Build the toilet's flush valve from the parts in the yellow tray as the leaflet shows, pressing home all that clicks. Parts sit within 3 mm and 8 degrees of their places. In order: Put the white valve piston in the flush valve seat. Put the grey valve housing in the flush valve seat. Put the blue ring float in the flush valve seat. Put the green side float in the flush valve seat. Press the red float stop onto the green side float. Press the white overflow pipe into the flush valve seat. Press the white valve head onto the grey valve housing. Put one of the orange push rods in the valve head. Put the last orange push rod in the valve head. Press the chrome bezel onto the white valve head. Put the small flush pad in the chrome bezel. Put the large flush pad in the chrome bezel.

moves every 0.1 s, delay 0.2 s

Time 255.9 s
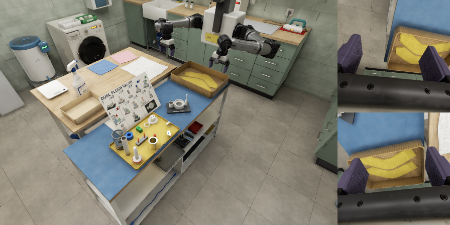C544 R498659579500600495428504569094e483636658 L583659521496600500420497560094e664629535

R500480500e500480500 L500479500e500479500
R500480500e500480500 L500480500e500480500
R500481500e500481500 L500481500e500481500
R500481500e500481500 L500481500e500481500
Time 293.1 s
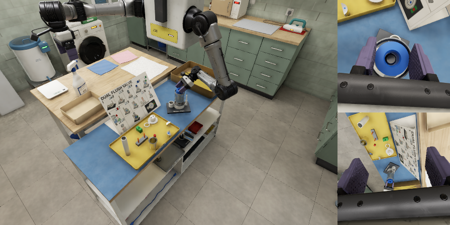C544 R387599447500600495428504569094e373574527 L519705524427563472464500593056e585659464

L499494499
L498484499
L492480493500498500500e498499495
L481482483500496500500e492500491
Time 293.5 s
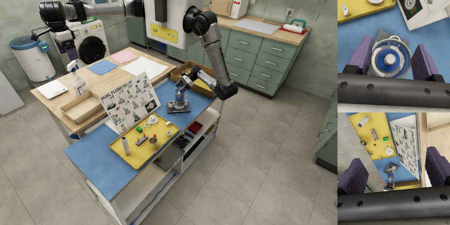C544 R387599447500600495428504569094e373574527 L519703524427563472464500593064e585659463

L471493475500494500500e487501490
L467508471500493500500e483503490
L465518470500493500500
L464521469500493500500
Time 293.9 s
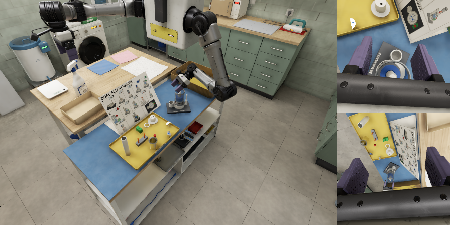C544 R387599447500600495428504569094e373574527 L510698516430563468458500591064e582658460

L465521469500493500500
L466521469500493500500
L466520469500492500500e477503494
L465520469500493500500e475504495
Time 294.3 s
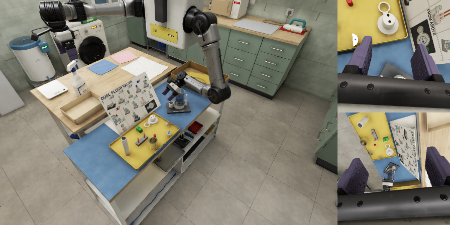C544 R387599447500600495428504569094e373574527 L495707502433563460449500586064e574660457

L465521469500493500500e475504496
L466521469500493500500
L466520470500493500500
L465520470500493500500
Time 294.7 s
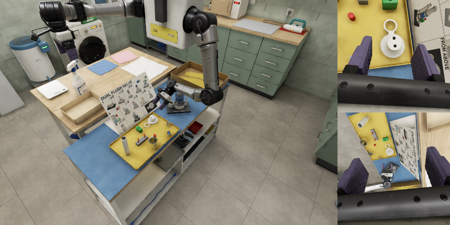C544 R387599447500600495428504569094e373575527 L479717488438563453439500579064e563662454

L465520470500493500500
L466520469500493500500
L467520470500493500500
L468519472500493500500
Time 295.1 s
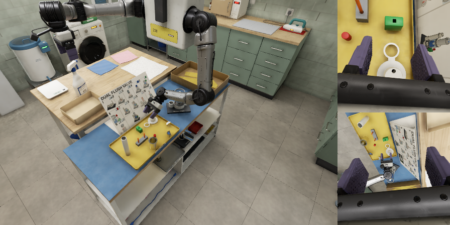C544 R387599447500600495428504570094e373574527 L464726474444562446431500572064e552664455

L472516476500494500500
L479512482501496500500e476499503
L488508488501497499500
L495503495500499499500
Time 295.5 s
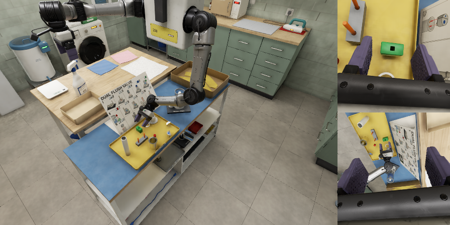C544 R387599447500600495428504570094e373574527 L451733463449562441424500565064e539665458

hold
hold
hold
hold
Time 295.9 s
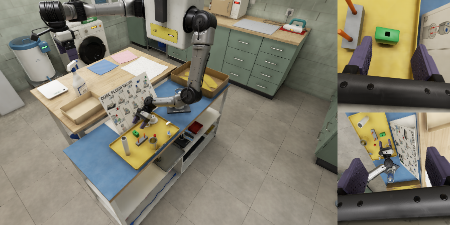C544 R387599447500600495428504569094e373574527 L449735461450563440423500564064e535664458

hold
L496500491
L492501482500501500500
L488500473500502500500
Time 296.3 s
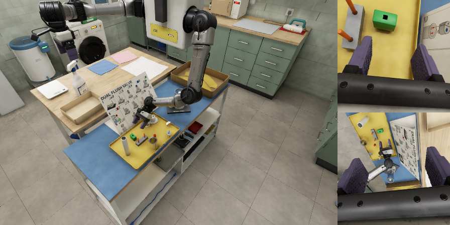C544 R387599447500600495428504569094e373574527 L449735460450563440423500564064e535664458

L487500470500502500500
L487500473500502500500
L490500481500502500500
L495500490
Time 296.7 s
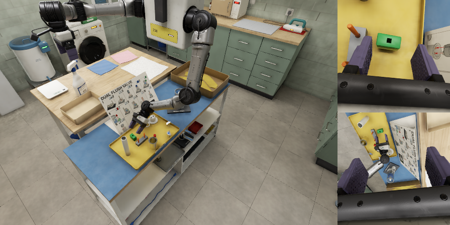C544 R387599447500600495428504569094e373574527 L444735448449563441425500566064e532662454

hold
hold
hold
L499505498
L498512495
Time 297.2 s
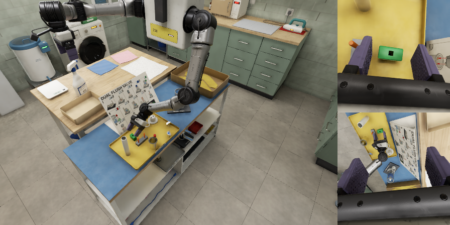C544 R387599447500600495428504569094e373574527 L442735445448563442426500567064e531660452

L497515497
L499514500
L500512501
L501509500
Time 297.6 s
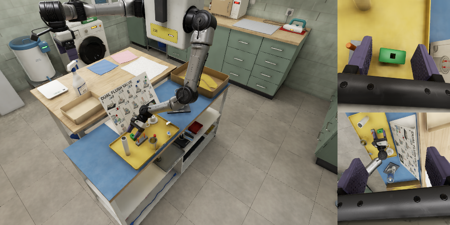C544 R387599447500600495428504569094e373574527 L441739443448563442426500567064e528661454

hold
hold
L500500500500500500460
L500501500500500500460
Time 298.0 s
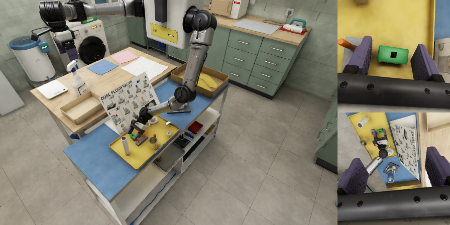C544 R387599447500600495428504569094e373574527 L441743443448563442426500567064e526662456

L500500500500500500460
hold
L500500499500500500460
L500500500500500500460
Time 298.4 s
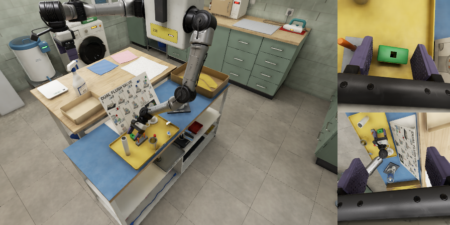C544 R387599447500600495428504569094e373574527 L441743444448563442426500567058e526662457

L500500500500500500460
L500500500500500500490
L500499500500500500490
L501491501500500500490
L504482503500501500500
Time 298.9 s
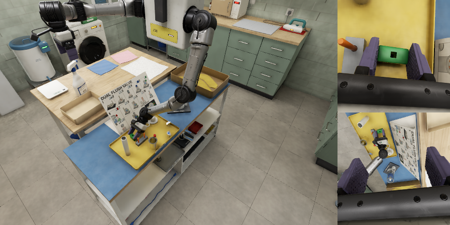C544 R387599447500600495428504569094e373574527 L441743443448563442426500567045e526662456

L513476511500503500500
L524474520500505500500
L533475528500507500500e537495482
L536476531500508500500
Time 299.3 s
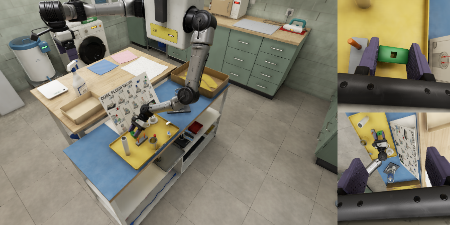C544 R387599447500600495428504569094e373574527 L443736446447563443427500568045e532661452

L536476532500509501500
L536477533500509501500
L537477533500508500500
L537477533500508500500
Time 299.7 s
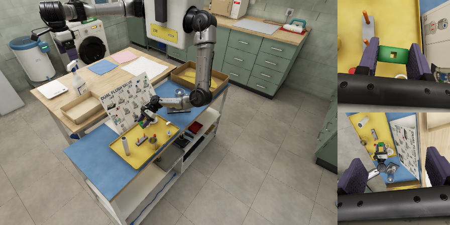C544 R387599447500600495428504569094e373574527 L458725459441563450436500576045e549659446

L537477533500509500500
L537477533500509500500e527492497
L537477533500508500500e525492498
L537476533499508501500e526493501
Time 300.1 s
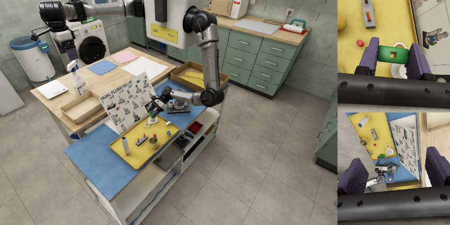C544 R387599447500600495428504569094e373574527 L474715473435563458446500584045e563656444

L537476533500508501500e526494503
L538477534500508500500e525494504
L538477533500509500500
L537477533500509500500
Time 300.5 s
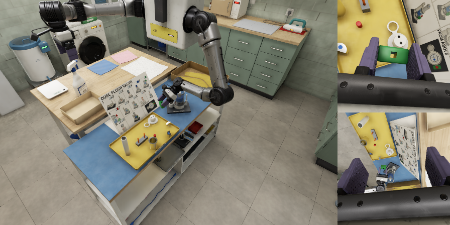C544 R387599447500600495428504569094e373574527 L490704487430563466456500590045e574653444

L537477533500508500500
L537477534500508501500
L538477534500508501500e522493508
L538477533500509500500e520493509
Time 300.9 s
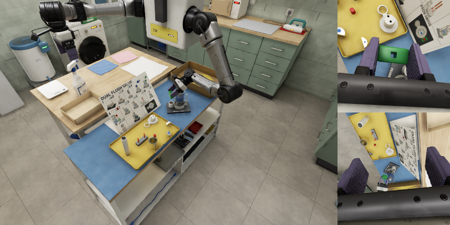C544 R387599447500600495428504569094e373574527 L507694502427563475468500595045e586649447

L538483534500509500500e520494511
L538493534500509500500e518496512
L533514529500507500500e512499512
L524534522500505500500e510501514
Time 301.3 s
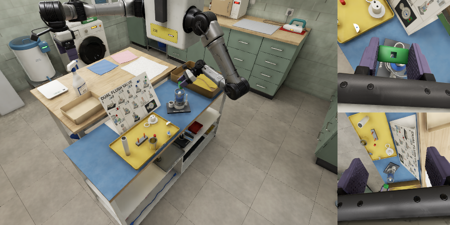C544 R387599447500600495428504569094e373574527 L523684517424563485481500598045e595646451

L513545513500503500500e503505512
L506546505
L501537500
L500525500
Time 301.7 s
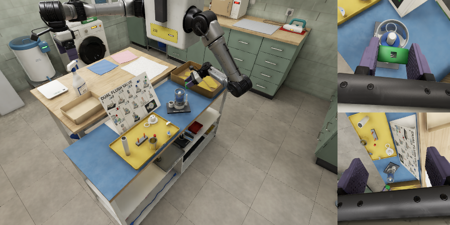C544 R387599447500600495428504569094e373574527 L534696527422562491489500599045e599647457

L501513500
hold
hold
hold
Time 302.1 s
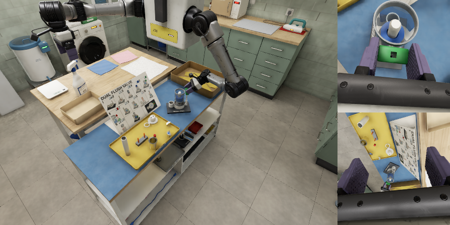C544 R387599447500600495428504569094e373574527 L535708527423563491489500599045e596650459

L500502500500501501500
L500505500
L500508500501501501500
L500511500
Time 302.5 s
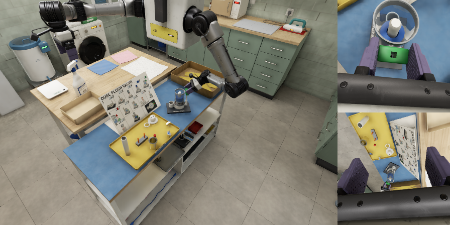C544 R387599447500600495428504569094e373574527 L535709527422562492490500599045e596650459

L500517499500500500500
L499523500
L499525500e490509505
L500523500e490509505
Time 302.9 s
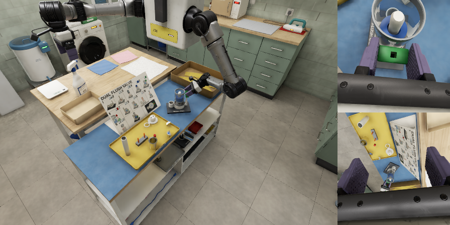C544 R387599447500600495428504569094e373574527 L535715527422562492490499599045e595651460

L500517500
L500511500
hold
L500502500
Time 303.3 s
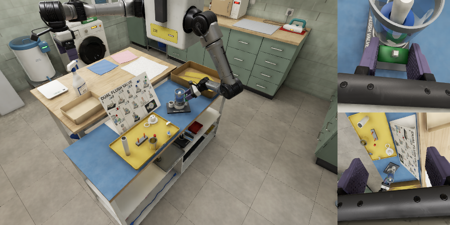C544 R387599447500600495428504570094e373574527 L535724527422562492490500599045e591655462

hold
hold
L500499500500500500511
hold
hold
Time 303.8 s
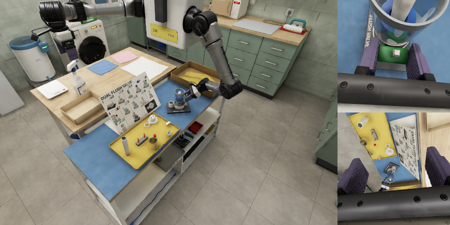C544 R387599447500600495428504569094e373574527 L535725527422562492490500599045e591655463

hold
L500498500
L500488500
L500475500
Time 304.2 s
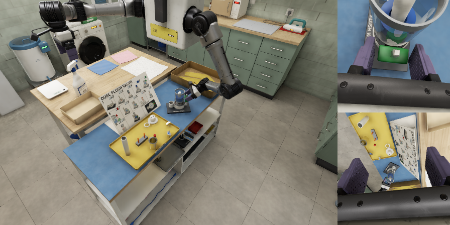C544 R387599447500600495428504569094e373574527 L535725527422562492490500599056e591655462

L500461499
L499452498e513485488
L494449492500497501500e511486488
L487453483499493502500e509487489
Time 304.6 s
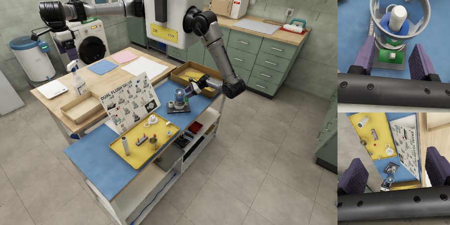C544 R387599447500600495428504569094e373574527 L534714527422562492490500599056e595652460

L478472471499489503500e503493491
L469492461499485503500e494499492
L466509457498483503500e488505494
L467519458498484504500e484508496
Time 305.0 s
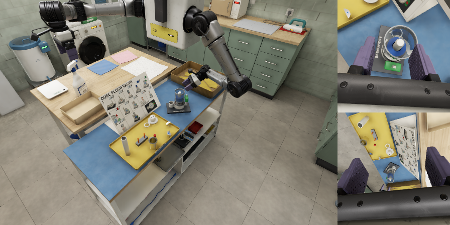C544 R387599447500600495428504569094e373574527 L529696519422561485481500598056e598647455

L469524459499484504500e483510497
L470524459499484503500e482511499
L470524459499484503500e480512500
L470524460498484503494e479512501
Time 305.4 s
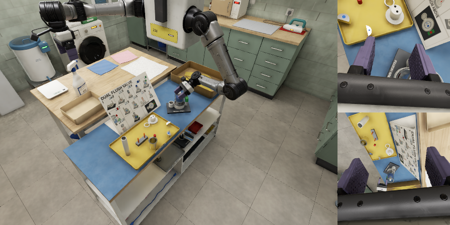C544 R387599447500600495428504570094e373574527 L515703501425556464457500590056e592650453

L470524460498484502500e477513503
L470524460498484502490
L470524459498484502500
L471524460497484501485
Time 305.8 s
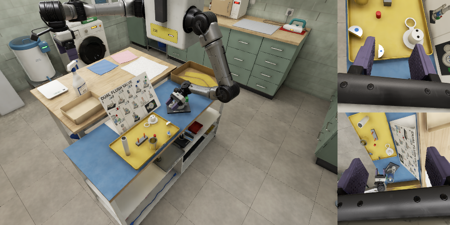C544 R387599447500600495428504569094e373574527 L502714483434552446436500577056e582655453

L471524461497485501500
L471524461498485502496e466512507
L472523461498485502500e464511507
L474522464498486502500e464510510
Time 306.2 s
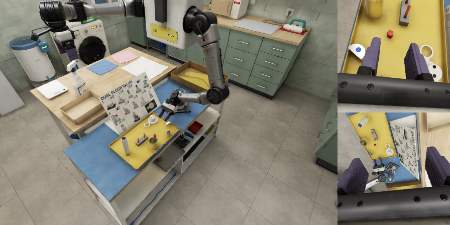C544 R387599447500600495428504569094e373574527 L489725465448548429420501560041e570661456

L482522476499490501500e471509511
L491521487500494500500
L497513496
L499504499
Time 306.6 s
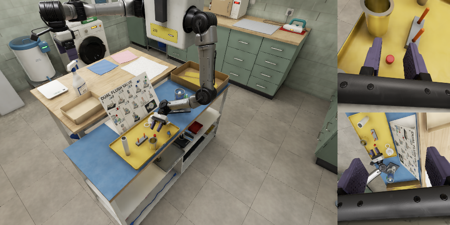C544 R387599447500600495428504570094e373574527 L478735449462544419410500543037e556665460

hold
hold
L501508501
L501516501
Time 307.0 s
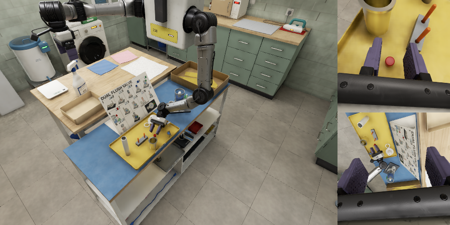C544 R387599447500600495428504569094e373574527 L477738448463544418409500541037e553666462

L501516501
L500512500
L500507500
L500502501500500500500
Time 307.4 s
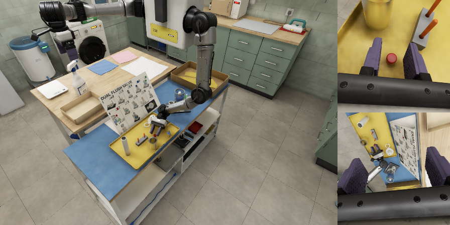C544 R387599447500600495428504569094e373574527 L477743448463544418409500541037e550667464

hold
L501500500500500500463
hold
hold
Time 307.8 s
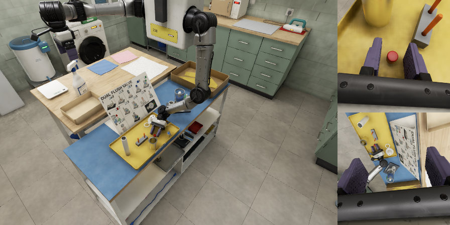C544 R387599447500600495428504569094e373574527 L478745448463544418409500541037e549668465

hold
hold
hold
hold
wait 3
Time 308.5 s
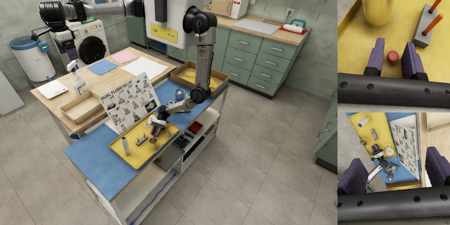C544 R387599447500600495428504569094e373574527 L478745448463544418409500541026e549668465

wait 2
L500499500
L500491500
L501481501
L506470507500503500500
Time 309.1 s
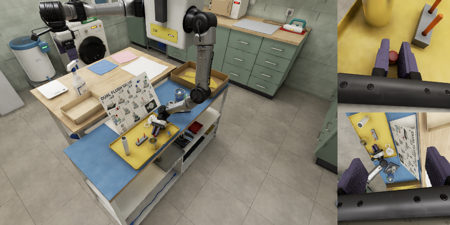C544 R387599447500600495428504569094e373574527 L478745448463544418409500541017e550668465

L511463515499506500500
L519463525499510500500e532489484
L524468533500513500500e533488486
L527471536500515500500e533488489
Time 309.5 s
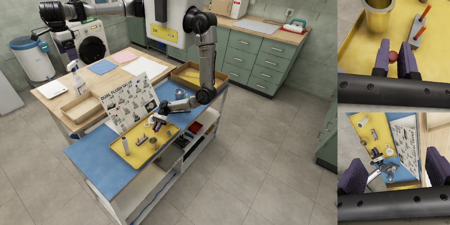C544 R387599447500600495428504569094e373574527 L480733452460544420411500545017e559665460

L528472538499515501500e532488492
L528473538499515501500e529487494
L528474539500515500500e527487495
L528473539500515500500e526487496
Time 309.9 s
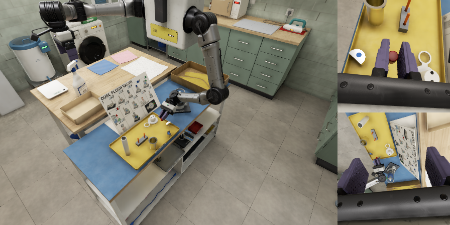C544 R387599447500600495428504569094e373575527 L491719467444544430422500562017e573660455

L529473539500515501500e525487497
L529473539500515501500e523487497
L529473539499516500500e521488498
L529474540499516500500e520488499
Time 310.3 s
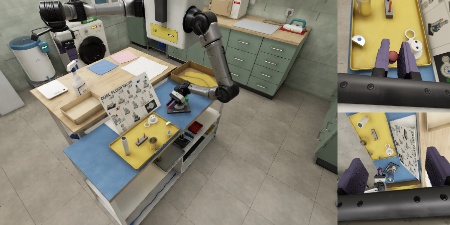C544 R387599447500600495428504569094e373574527 L503707484430544444438500578017e585654453

L529473540500515501500e519488501
L529473540500515501500e518489501
L529474540500516500500
L530479541500516500500
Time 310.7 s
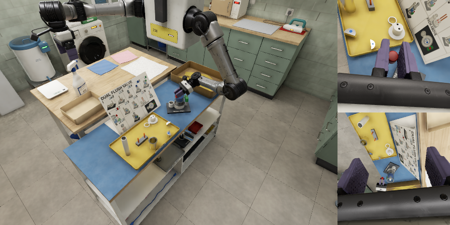C544 R387599447500600495428504569094e373574527 L516696501419544461457500590017e593649453

L531488541500516500500
L527510536500514501500e502502507
L520532527500511501500e492510508
L510544515500506500500e488515509
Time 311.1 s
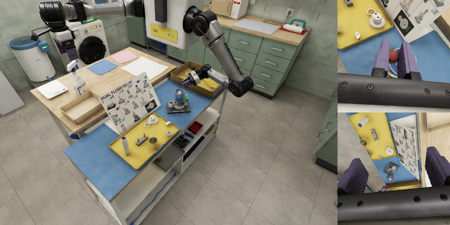C544 R387599447500600495428504569094e373574527 L529687519412544481479500598017e601645455

L504546506e487515509
L501537501
L499526500
L500513500
